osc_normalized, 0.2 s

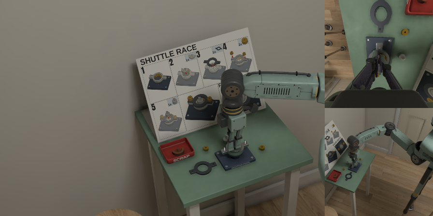R 662 293 68, 0 0 -100, 95 32 0, 2. Base. Camera -592 478 1304, 77 2 -64, -5 -99 -9

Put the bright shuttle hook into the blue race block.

[0.000, 0.000, -0.002, 0.000, 0.000, 0.000, 1.00, 0.000, 0.000, 0.000]
